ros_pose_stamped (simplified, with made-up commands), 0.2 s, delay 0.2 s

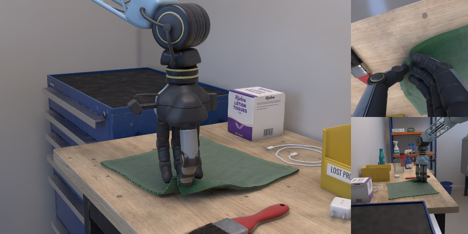R 954 -277 951, 2 1 -100, -47 89 0, 3, tips 0 -13 175, 30 11 177, 0 13 179, -30 8 178. Camera 1153 -1095 1279, -25 94 -25, 97 26 0
pose: {position: {x: 0.9543, y: -0.2765, z: 0.9514}, orientation: {x: -0.240, y: 0.971, z: 0.001, w: 0.012}}
gripper: {position: 0.0032}
thumb: {thumb_x: 0.0000, thumb_y: -0.0132, thumb_z: 0.1755}
index: {index_x: 0.0303, index_y: 0.0108, index_z: 0.1773}
middle: {middle_x: 0.0000, middle_y: 0.0133, middle_z: 0.1787}
ring: {ring_x: -0.0303, ring_y: 0.0082, ring_z: 0.1778}

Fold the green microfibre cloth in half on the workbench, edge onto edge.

pose: {position: {x: 0.9314, y: -0.2315, z: 0.9725}, orientation: {x: -0.240, y: 0.971, z: 0.001, w: 0.005}}
gripper: {position: 0.0008}
thumb: {thumb_x: 0.0000, thumb_y: -0.0137, thumb_z: 0.1753}
index: {index_x: 0.0303, index_y: 0.0118, index_z: 0.1773}
middle: {middle_x: 0.0000, middle_y: 0.0104, middle_z: 0.1776}
ring: {ring_x: -0.0303, ring_y: 0.0092, ring_z: 0.1778}
